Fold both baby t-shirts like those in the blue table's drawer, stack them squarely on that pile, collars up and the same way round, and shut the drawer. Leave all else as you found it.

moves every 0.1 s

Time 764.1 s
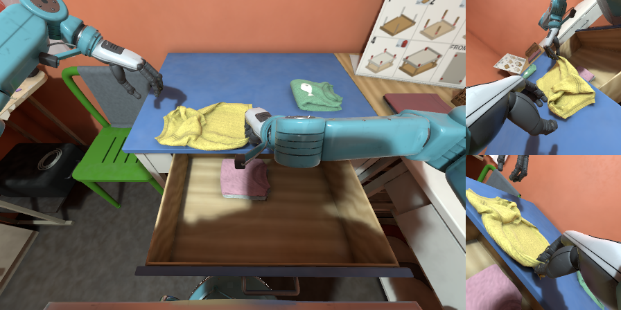C554 R512586328495597523480477595000t514540625i522551626m503549625e593549293 L438572358514599501401514495042t515482624i522424625m504424626e398541291 E500555

R500500511484502497500e492487506
R500502512484502497500
R500501512484501497500
R500502512484501497500
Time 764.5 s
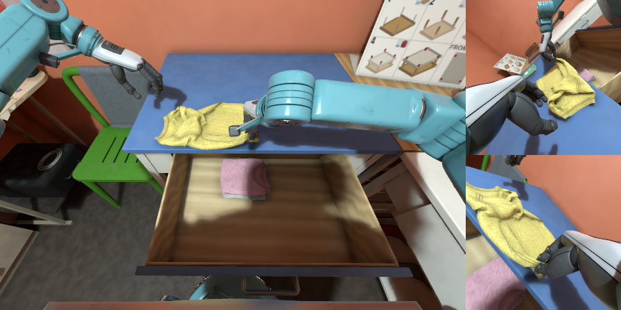C554 R513587331499600503482497598000t514540625i522551626m503549625e590545296 L438572358514599501401514495042t515482624i522424625m504424626e398541291 E500555

R500503512485502497500
R500506512484502497500
R500509512484502497500
R500511513484502497500
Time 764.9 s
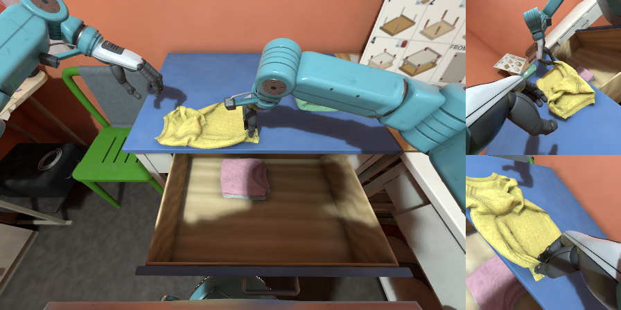C554 R513589336504597477485524596000t514540625i522551626m503548625e584544299 L438572358514599501401514494042t515482624i522424625m504424626e398541291 E500555

R500511511485503498500
R500507507490502499500
hold
hold
